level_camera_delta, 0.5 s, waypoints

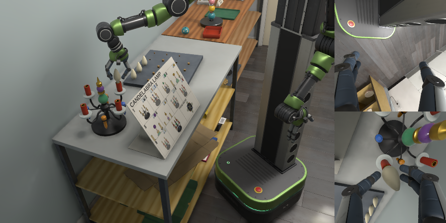R -306 795 1301, -24 97 -5, -95 -24 -19, 41, tips 0 -30 146, 12 28 147, -12 28 146. L 589 1073 1144, 33 92 21, 78 -39 49, 126, tips 0 75 145, 12 -74 147, -12 -74 147. Base. Camera 1810, -5 62 78, 100 7 0

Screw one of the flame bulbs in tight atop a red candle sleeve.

R499499502501355499500t500500500i500500500m500499500 B500500500
